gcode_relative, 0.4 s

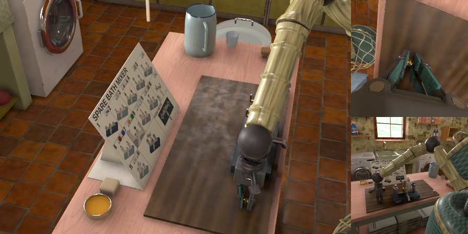R 654 170 896, 0 0 -100, 98 -21 0, 14. Base. Camera 796 1008 1925, 6 -75 -65, -100 -7 0

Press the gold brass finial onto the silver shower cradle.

G91 G1 X-1.9 Y-18.4 Z68.0 A-0.4 B-0.1 C-1.0 S0.0
